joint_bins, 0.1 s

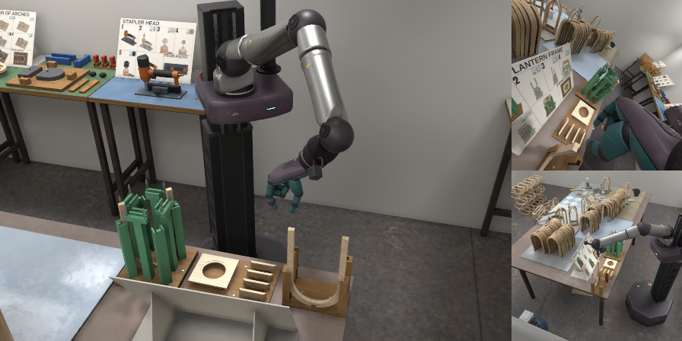R joints -23 62 -36 60 0 85 121, 614 -39 329, -1 -1 -100, -55 -84 1, 15, tips 15 26 124, 15 67 126, 7 44 74, -10 40 66, -21 39 59. Torso joints 810. Base. Camera 1538 -387 1086, -80 24 -55, 30 95 -2

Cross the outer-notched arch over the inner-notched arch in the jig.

128 132 129 127 129 125 130 38 128 128 128 128 128 128 128 128 128 128 128 128 128 128 128 128 128 128 128
